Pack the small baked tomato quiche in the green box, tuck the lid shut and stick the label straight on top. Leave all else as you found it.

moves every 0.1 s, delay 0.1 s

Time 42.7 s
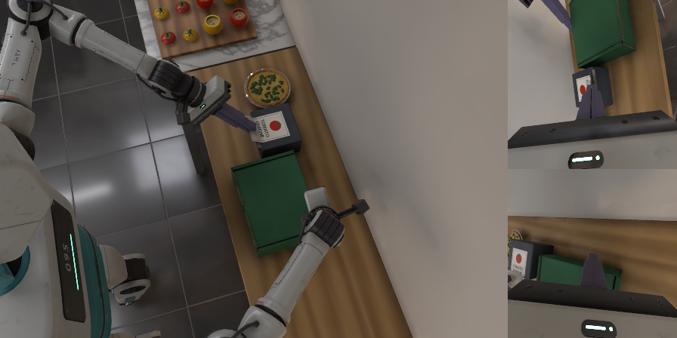C568 R540771339512588547528542414000e487696249 L497760387573566486432571480000e380689417

hold
R503496501 L499487500
R506493502 L497474499
R506490502 L495469497
R505489501501500500500 L495467493
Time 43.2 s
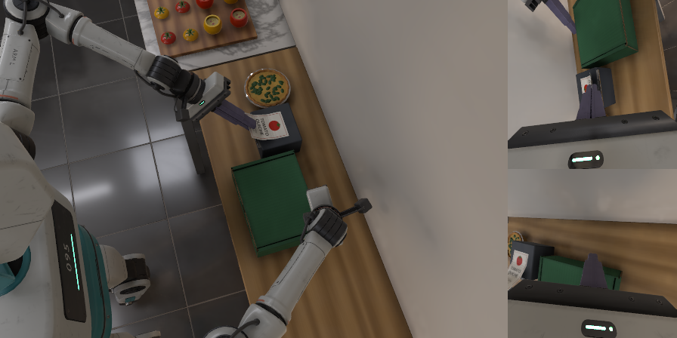C568 R541770339512588547528542414000e487696251 L497754387573566486432571480000e378688417

R504488500501500499500 L495470478
R503486498501501499500 L496476463
R501483497502501499500 L500484453500499500500
R501481497502501498500 L506492449
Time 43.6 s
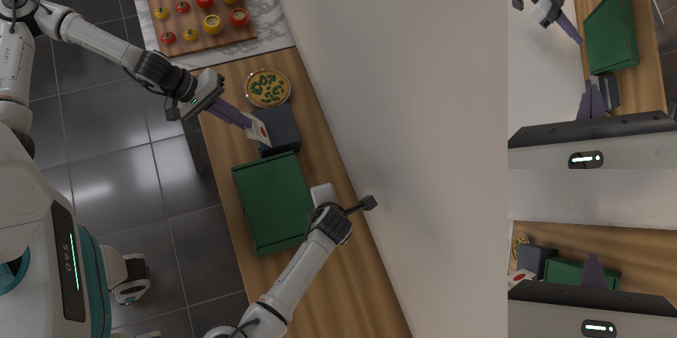C568 R543764339513587548528543414000e487694250 L494741378573566486432571480000e377686417

R501485497 L513499448500499500500e547485495
R501488498501500500500 L518504450e555486490
R500492499501500500500 L520504453e554489486
R500494500 L518504457499499500500
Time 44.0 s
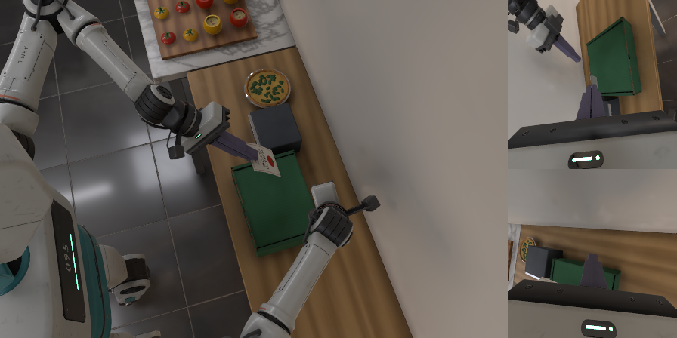C568 R543757338515586550528544415000e489689245 L500740355574567488433571479000e396681414

R501495500501500499500 L512503469
R500496500 L507502481
R500497499 L504501489
R500497500 L503500493
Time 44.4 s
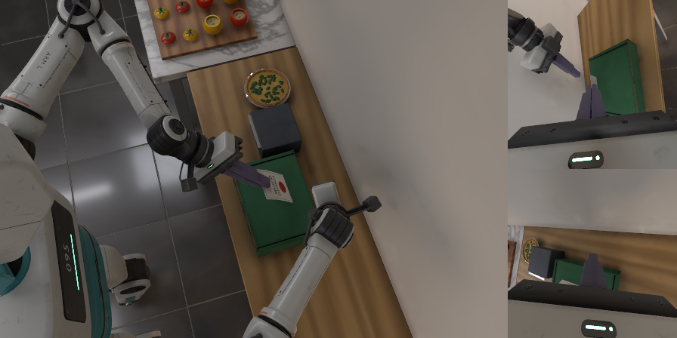C568 R543755338516585550529545415000e489688244 L505741342574567488433570478000e413679408

hold
hold
hold
L498511499500501500500
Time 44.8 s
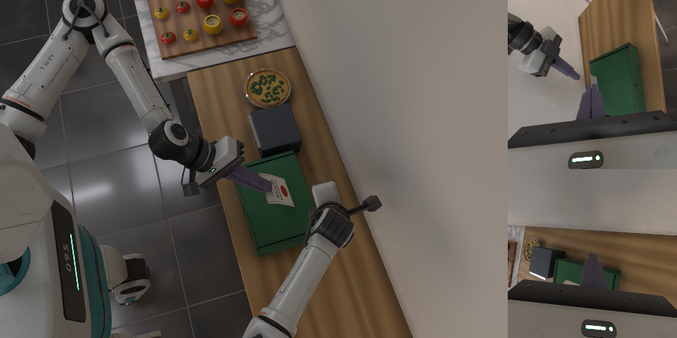C568 R543754338516585551529545415000e489687244 L506741339574566488433571478000e415680407

R498501501 L497521499500502500500
R488503505500501500500 L498524499
R477505510 L499522500e503510500
R467507515500501500500 L498521500
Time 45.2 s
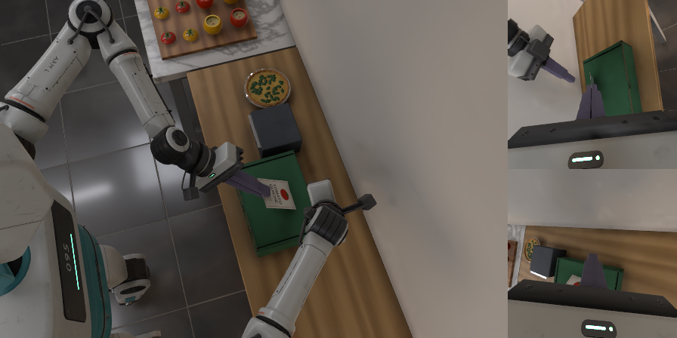C568 R540755340516585551528545415000e489687243 L505750339573566487432571479000e415684408

R463509517 L498520499
R469509514 L498517499
R479507509 L498514500
R488510504 L498511500
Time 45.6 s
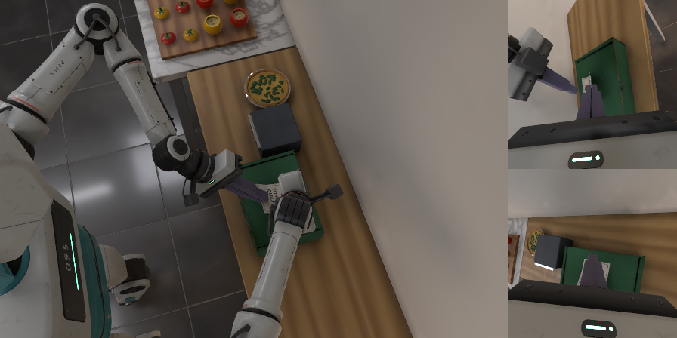C568 R526759346517585550527545415000e489683244 L505758338574566487432571479000e416689408

R494513501 L499509500
R498512500500501500500 L500505500
R499509500
R500505500
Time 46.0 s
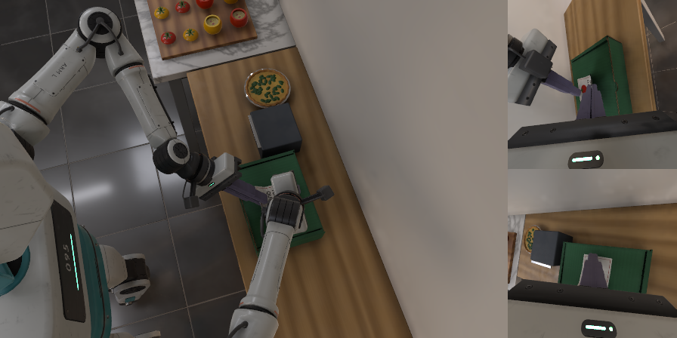C568 R523764347517585550526545415000e488684245 L504761338574566487432571479000e416692408

hold
hold
L500501500500500500513
hold
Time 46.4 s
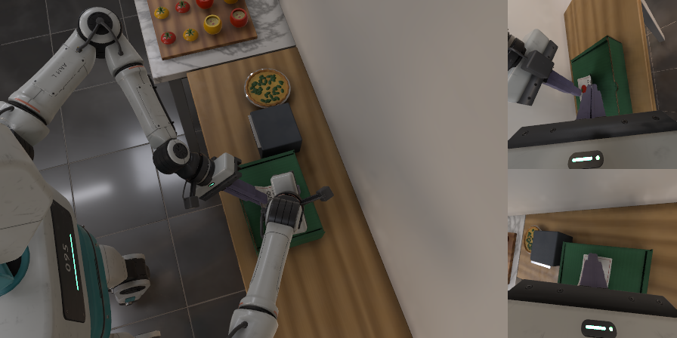C568 R523764347517585551526546415000e488684245 L504761338574566487433571479000e417692407

L500500500
hold
hold
hold
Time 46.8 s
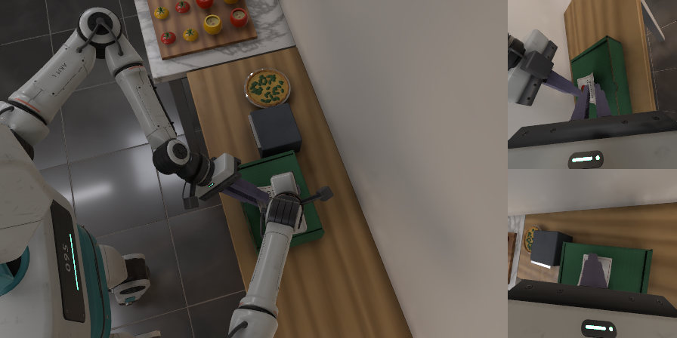C568 R523764347517585551526546415000e488684245 L504761338574566487433571479013e417692407

L496496499500500501500
R500504500 L489489497499500503500
L484485495499500504500e496484501
Re499499501 L484485497499500504500
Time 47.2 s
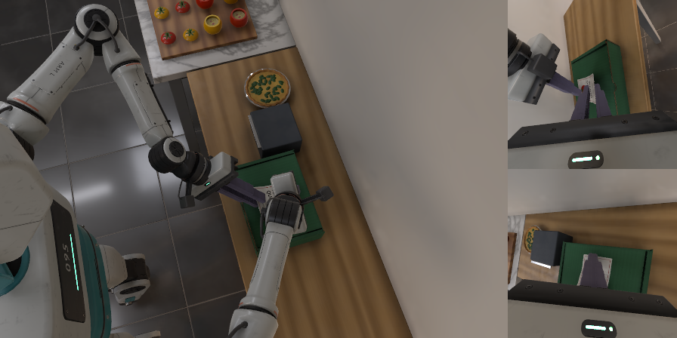C568 R523764347517585551526546415000e488684245 L501758337572568486431569478013e416690408

R500501500 L486488502498501505509
R499496499 L490491511497501505500
R493493498 L492493522496502505527
R485494495 L491492533495502506500
